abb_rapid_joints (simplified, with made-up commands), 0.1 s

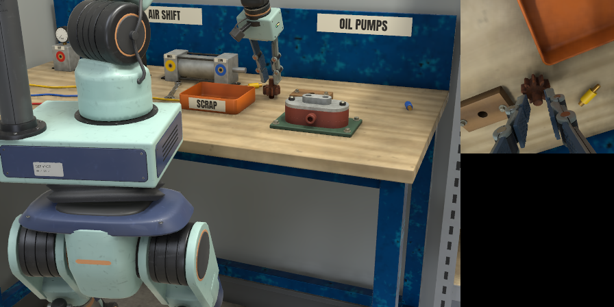R joints 30 36 9 100 -13 23 10, 591 -232 66, 33 -13 -93, 39 92 1, 25. Torso joints 357. Camera -1048 -367 487, 92 14 -36, 14 -99 -2
MoveAbsJ [29.6,36.0,9.3,100.1,-12.5,23.5,10.5], v10, fine, tool0;
g_MoveTo 24.8;
Set_torso [357.1];

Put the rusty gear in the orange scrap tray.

MoveAbsJ [29.4,36.6,9.0,100.3,-12.6,22.6,10.6], v50, fine, tool0;
